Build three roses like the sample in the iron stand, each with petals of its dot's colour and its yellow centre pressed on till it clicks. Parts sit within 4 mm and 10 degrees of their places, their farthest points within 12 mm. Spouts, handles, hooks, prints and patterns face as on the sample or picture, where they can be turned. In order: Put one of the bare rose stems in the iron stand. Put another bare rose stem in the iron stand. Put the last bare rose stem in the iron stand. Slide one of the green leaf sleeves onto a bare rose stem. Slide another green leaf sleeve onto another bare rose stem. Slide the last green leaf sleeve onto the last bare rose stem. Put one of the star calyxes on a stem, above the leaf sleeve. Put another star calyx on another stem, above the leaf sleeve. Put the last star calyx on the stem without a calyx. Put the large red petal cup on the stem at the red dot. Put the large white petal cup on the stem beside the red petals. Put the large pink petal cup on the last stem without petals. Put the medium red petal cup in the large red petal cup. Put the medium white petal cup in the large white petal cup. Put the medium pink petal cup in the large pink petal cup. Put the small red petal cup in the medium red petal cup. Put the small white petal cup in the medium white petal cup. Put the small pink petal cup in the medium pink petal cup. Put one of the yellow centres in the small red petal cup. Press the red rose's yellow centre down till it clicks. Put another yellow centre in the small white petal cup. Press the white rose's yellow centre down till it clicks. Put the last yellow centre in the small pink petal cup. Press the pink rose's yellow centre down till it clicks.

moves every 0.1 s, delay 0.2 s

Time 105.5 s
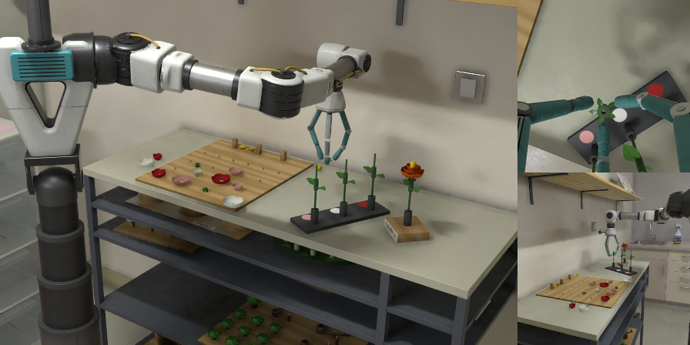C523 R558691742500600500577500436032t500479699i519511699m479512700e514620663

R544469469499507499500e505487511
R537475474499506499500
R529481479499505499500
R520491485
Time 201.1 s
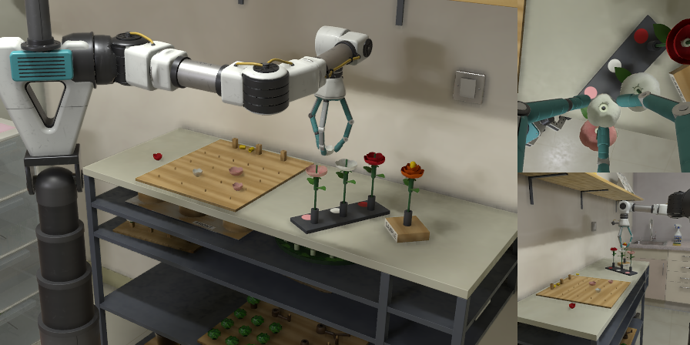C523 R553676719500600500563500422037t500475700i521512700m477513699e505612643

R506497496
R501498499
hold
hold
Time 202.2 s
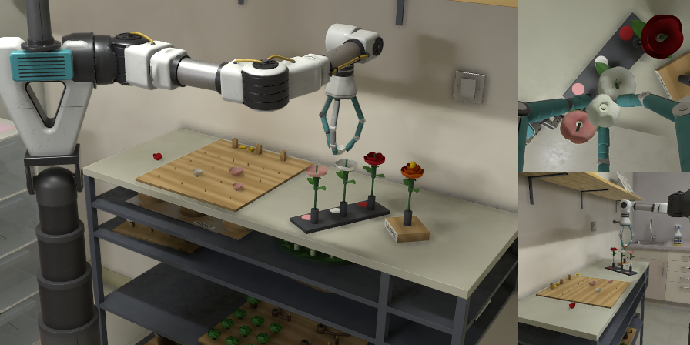C523 R557675717500600500563500422037t500475700i521512700m477513699e505611643

hold
hold
R505501503e506506510
R512504505
R517507507
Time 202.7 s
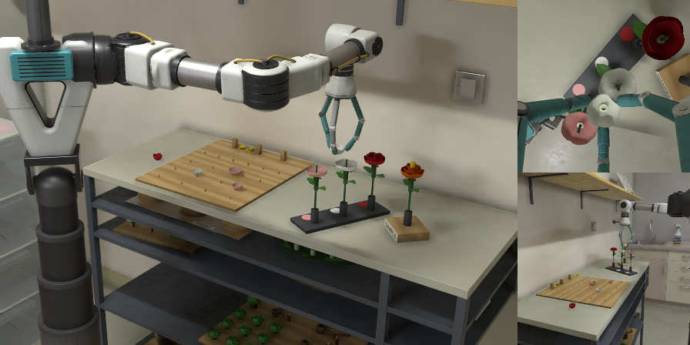C523 R557675717500600500563500422037t500475700i521512700m477513699e505611643

R518507507
R512506505
R505505503
R500505501
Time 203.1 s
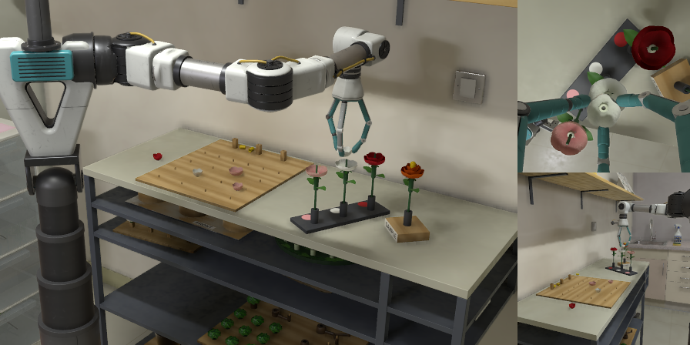C523 R563678719500600500563500422037t500475700i521512700m477513699e508612648

R499505501
R499505501
R498507501
R498510501
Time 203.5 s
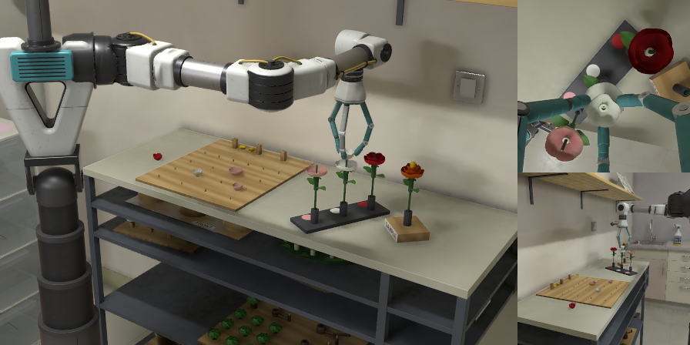C523 R564680719500600500563500422037t500475700i521512700m477513699e508612648

R498513500
R498511500
hold
hold
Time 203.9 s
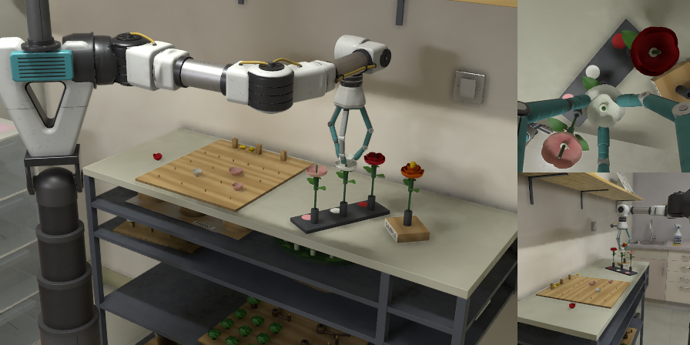C523 R564684719500600500563500422037t500475700i521512700m477513699e508613648

hold
hold
Rt500499500i501501500
R498497501t500497500i503502500m498502500
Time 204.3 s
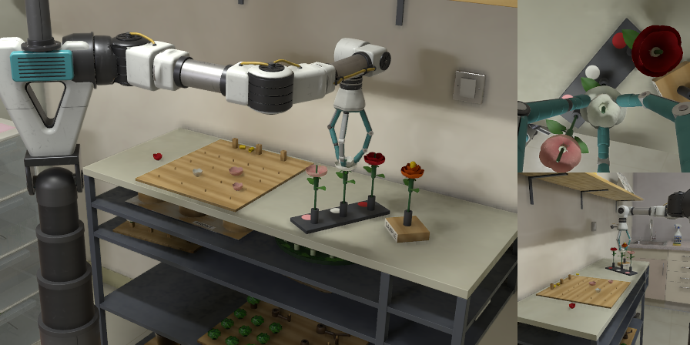C523 R563685719500600500563500422037t500475700i521512700m477513699e508614648

Rt500495500i505503500m496503500
Rt500495500i505503500m496503500
hold
hold
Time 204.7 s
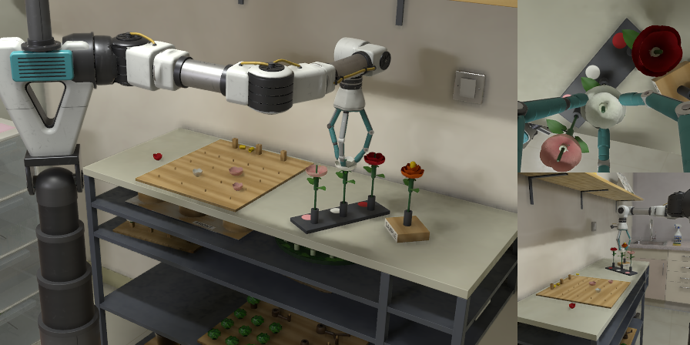C523 R563684719500600500563500422047t500470700i526515700m474515699e508613648

Rm499500500
hold
hold
R499499500
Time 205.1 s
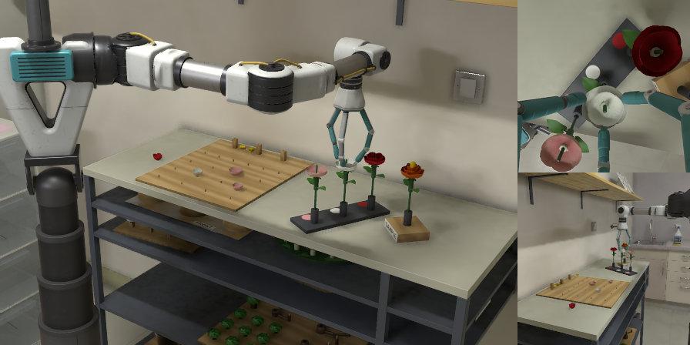C523 R563684719500600500563500422050t500469700i527516700m473516699e508613648

hold
hold
R499492501t500499500e503503506
R498487502t500497500i502501500m498501500
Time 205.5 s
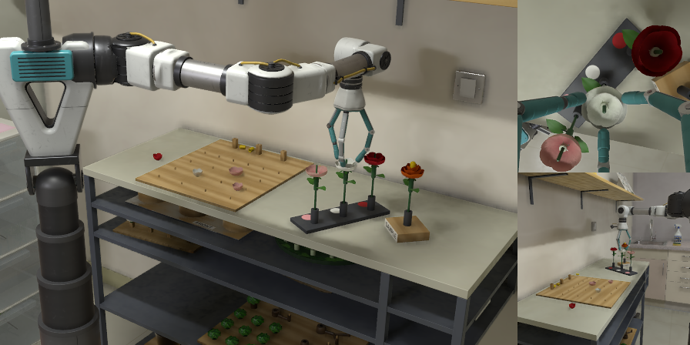C523 R564684719500600500563500422050t500469700i527516700m473516699e508613648

R493485506
R486488512m498501500
R475495523
R465500533e506502512
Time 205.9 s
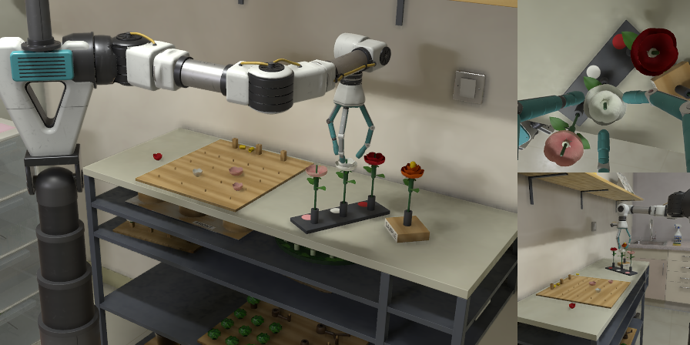C523 R561680721500600500563500422055t500466700i529517700m471517699e508613648

R456505541e508507517
R452508545
R450511547
R450512547e511505526
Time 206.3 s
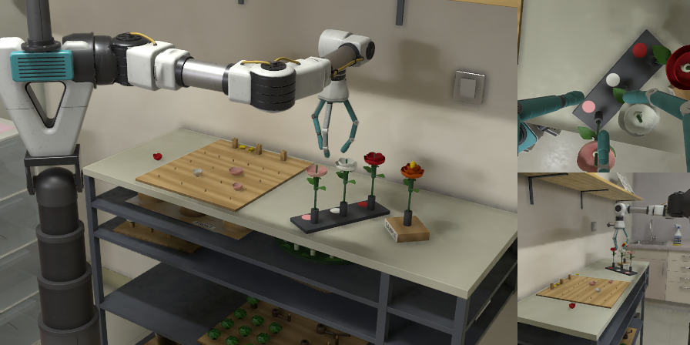C523 R550682732501600500563499422055t500466700i529517700m470517699e510614652

R450514547e512505530
R450515547e512506532
R450518546e512505535
R451520546
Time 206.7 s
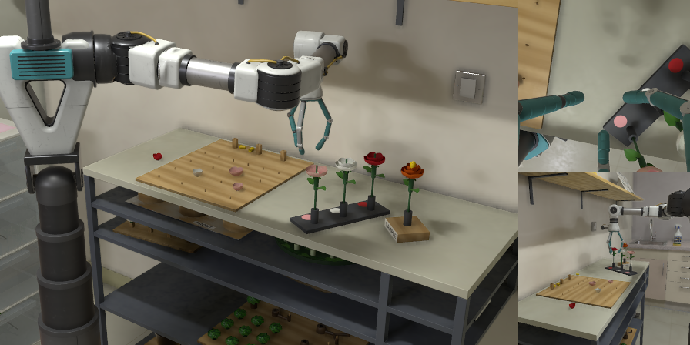C523 R533687748501600500563499422055t500466700i529517700m470517699e513615660

R452522545
R453524544
R453526543e509499546
R454528542e507499549
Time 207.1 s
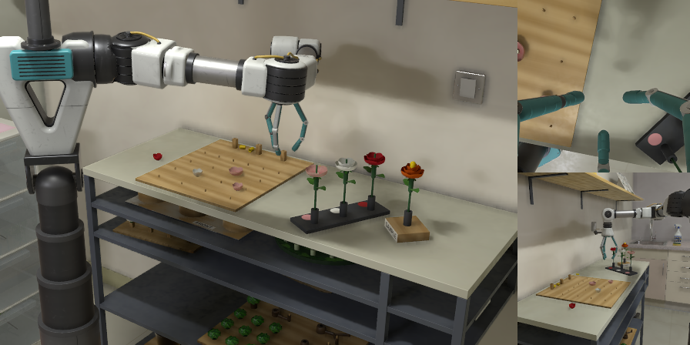C523 R517694763501600500563499422055t500466700i529517700m470517699e517615674

R454531541e505500551
R455531541
R457532539
R459530537
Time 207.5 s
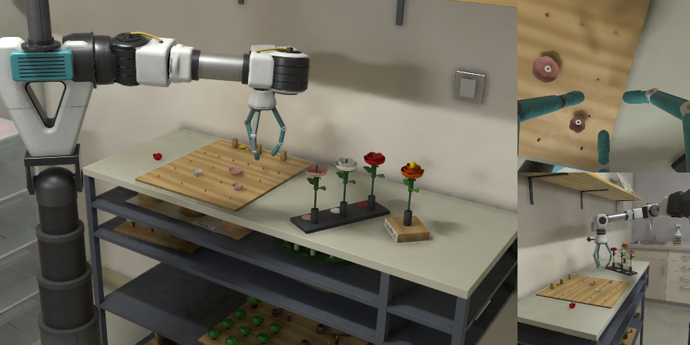C523 R502705777500600500563499422055t500466700i529517700m470517699e519614691

R464526532
R470522526
R478515519
R484510512
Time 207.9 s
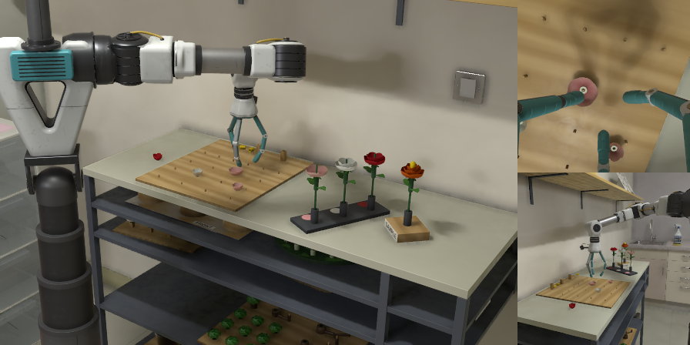C523 R489715790500600499563499422055t500466700i529517700m470517699e518613709

R490505506
hold
hold
R499498499
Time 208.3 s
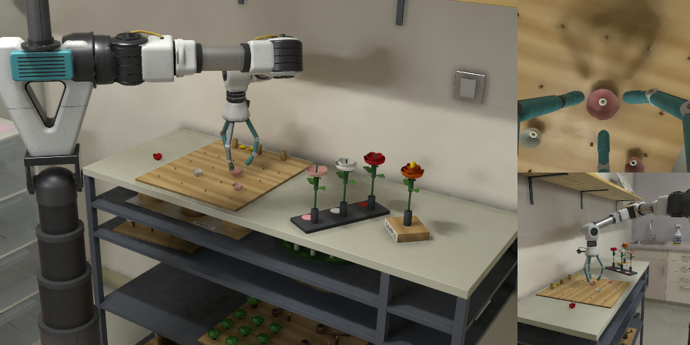C523 R486717792500600500563500422055t500466700i529517700m470517699e517613715

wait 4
R500498497
hold
hold
hold
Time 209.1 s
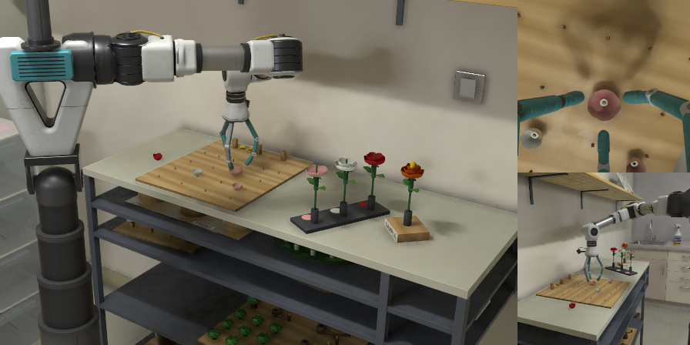C523 R486717792500600500563500422055t500466700i529517700m470517699e517613714

hold
R499503498
R499508498
R499512498
R498512499
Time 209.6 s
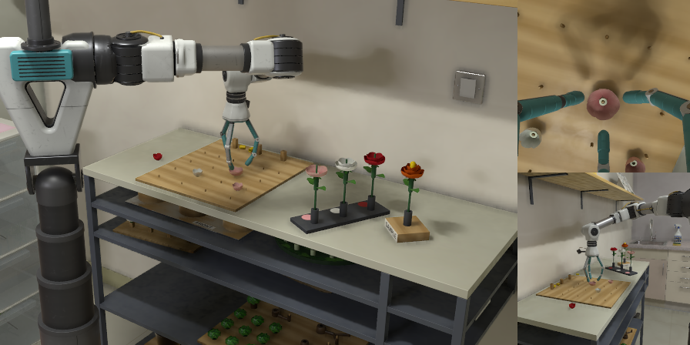C523 R486718792500600500563500422055t500466700i529517700m470517699e517613715

R498511499
R499508499
R499505499
hold
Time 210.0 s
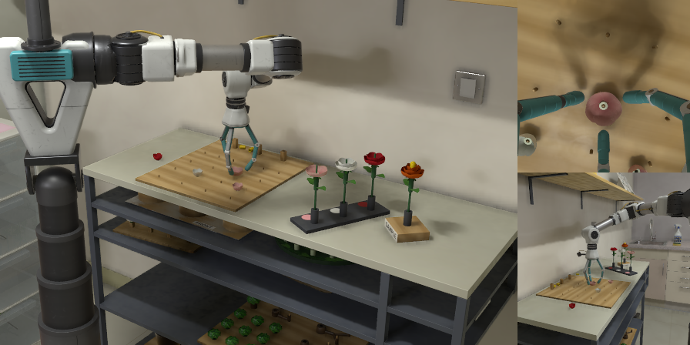C523 R486723792500600500563500422055t500466700i529517700m470517699e516613716

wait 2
Rt500503500i497498500m502499500
Rt500506500i496497500m504498500
Ri496497500
Rt500505500i496498500m504498500
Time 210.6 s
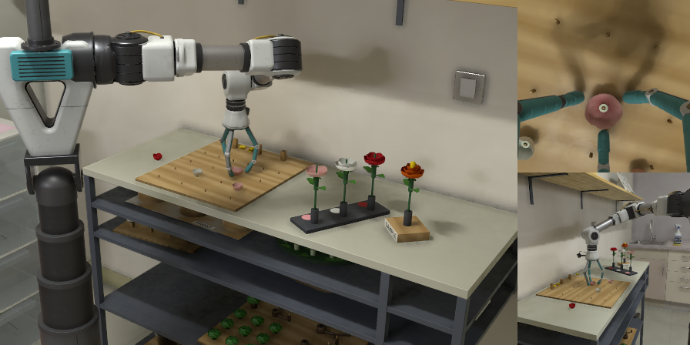C523 R486723792500600500563500422052t500468700i528516700m471516699e516613717

Rt500502500i498499500m501499500
Rt500502500i498499500m502499500
Rt500502500i498499500
Rm502499500
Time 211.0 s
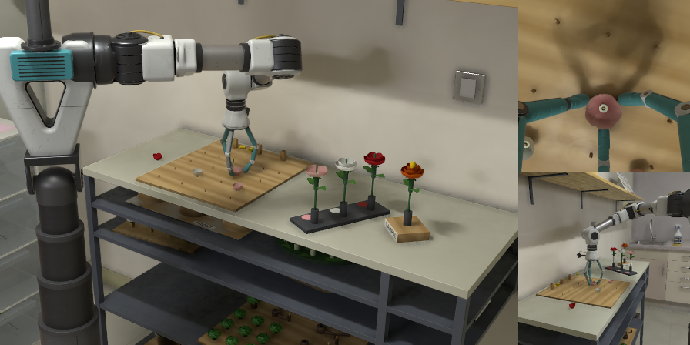C523 R486723792500600500563500422042t500473700i524513700m475514699e516613717

Ri498499500
Rm502499500
hold
hold
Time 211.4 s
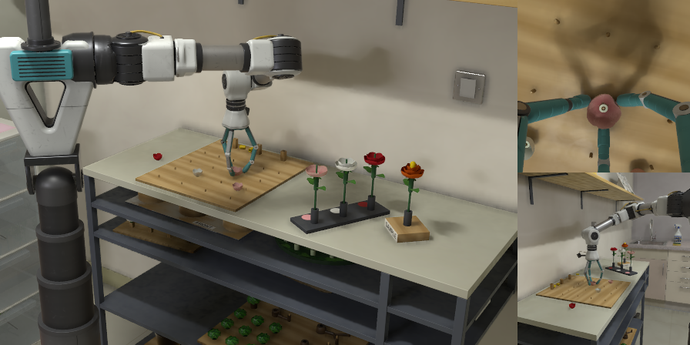C523 R486723792500600500563500422038t500475700i521512700m477513699e516613717

R499492499
R500485497
R504479492
R509477483
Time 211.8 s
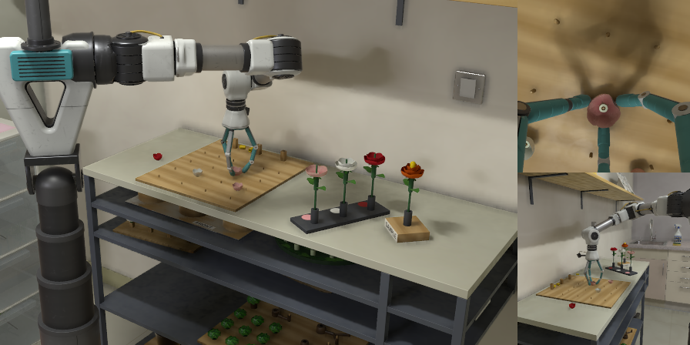C523 R486722792500600500563500422037t500475700i521512700m478513699e516613716

R517473471
R525470459e506505443
R531467450e504508433
R534467445
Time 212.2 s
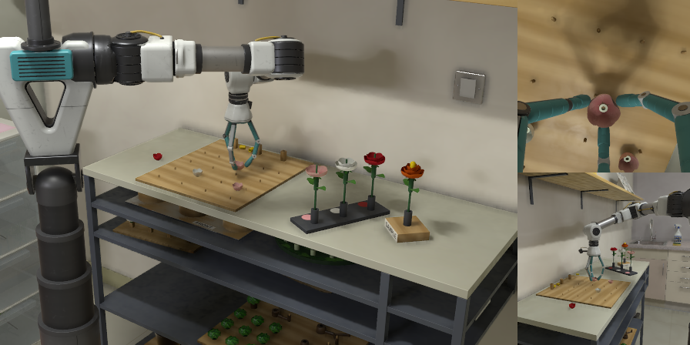C523 R490715786500600500563500422036t500475700i521512700m478513699e518613704

R534467445
R534467445
R534467445e489502436
R535466444e486501439
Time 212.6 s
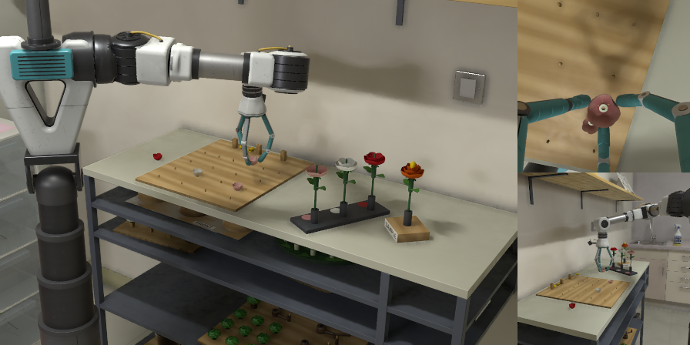C523 R502704769500600501563500422036t500475700i521512700m478513699e518615680

R535466444e483501442
R535466445e481500445
R535466446e480496450
R534468446e480495457
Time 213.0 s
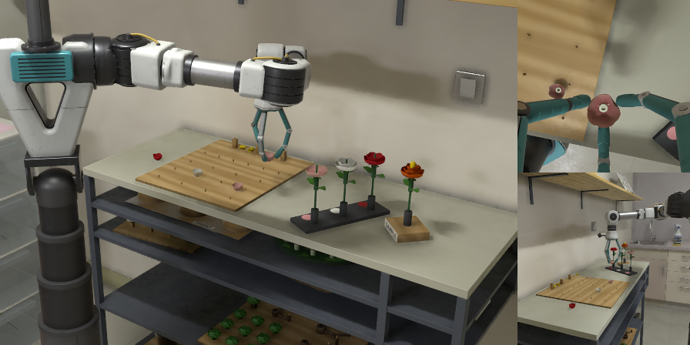C523 R514693751500600501563500422036t500475700i521512700m478513699e513615658

R534468446e480493461
R532469449e481493465
R529472455e484495472
R524476462
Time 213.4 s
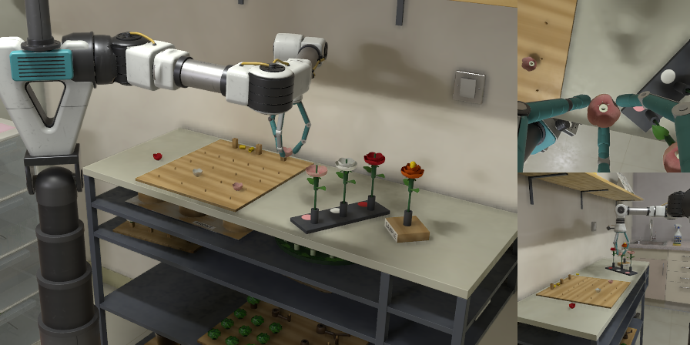C523 R527682731500600501563500422036t500475700i521512700m478513699e505613643

R518482472
R512487481
R506492490
hold
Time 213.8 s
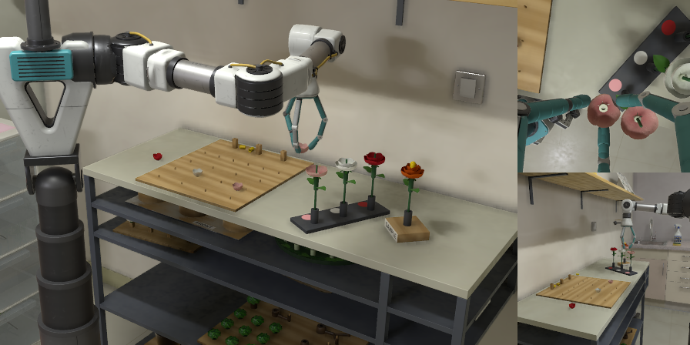C523 R535675719500600500563500422036t500475700i521512700m478513699e501611636

hold
hold
hold
hold
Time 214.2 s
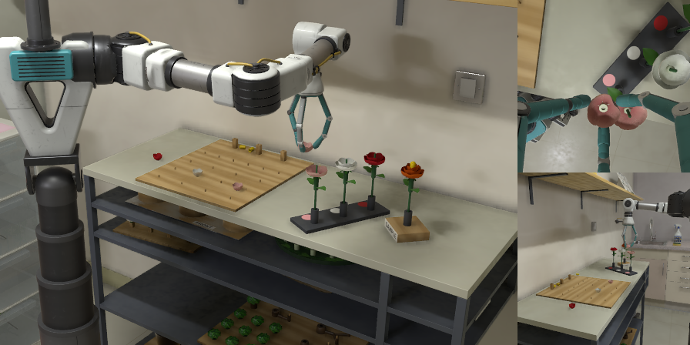C523 R535674718500600500563500422036t500475700i521512700m478513699e500611636

hold
R498499503
hold
R498500503
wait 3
